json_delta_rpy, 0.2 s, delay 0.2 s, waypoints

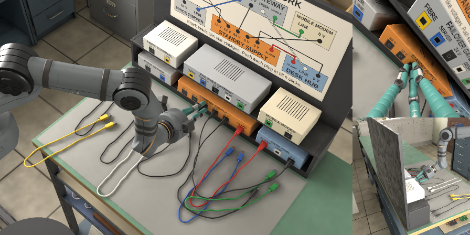R 677 -300 56, 94 1 -34, 34 0 94, 14. Base. Camera -139 -812 1257, 48 36 -80, 64 -77 4

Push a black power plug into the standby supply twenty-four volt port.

{"arm": {"position": {"x": -2.1, "y": -0.3, "z": 0.1}, "rotation": {"roll": 0.0, "pitch": 0.2, "yaw": 0.8}, "grip": 0.19}, "base": {"forward": 0.0, "left": -0.6, "turn_left": 0.0}}
